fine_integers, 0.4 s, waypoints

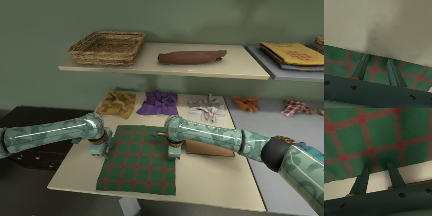R 397 -17 837, 0 0 -100, 100 3 0, 42. L 379 287 836, 1 -1 -100, 100 4 1, 42. Base. Head 6 46. Camera 135 8 1410, 69 7 -72, 10 -99 0
39668,-1676,83669,21879,22542,-42,4205,37944,28672,83602,21663,22583,58,4187,0,0,0,1007,8001

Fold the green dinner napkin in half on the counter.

39704,-1666,83128,21782,22638,-48,4205,37962,28618,83102,21661,22578,66,4187,-2,2,0,1005,8006
